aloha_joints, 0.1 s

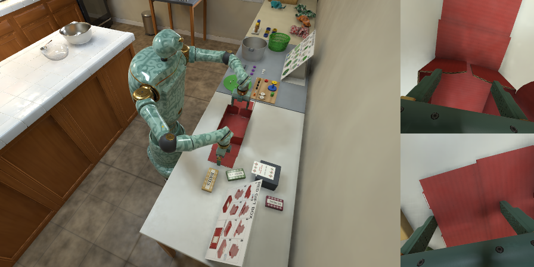R joints 97 43 -100 90 116 -90 73, 542 -240 15, 0 4 -100, 0 100 4, 110. L joints 94 27 -82 89 122 -117 10, 541 125 93, 1 1 -100, 100 0 1, 87. Torso joints 269. Base. Camera 667 -878 1030, -24 58 -78, 93 37 -1
[1.637, 0.476, -1.429, 1.546, 2.132, -2.038, 0.171, 0.79, 1.686, 0.751, -1.745, 1.565, 2.018, -1.579, 1.281, 1.00, 0.269, 0.000, 0.000, 0.000]

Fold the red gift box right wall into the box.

[1.610, 0.471, -1.428, 1.530, 2.109, -2.022, 0.151, 0.80, 1.681, 0.746, -1.739, 1.559, 2.018, -1.567, 1.275, 1.00, 0.268, 0.000, 0.000, 0.000]
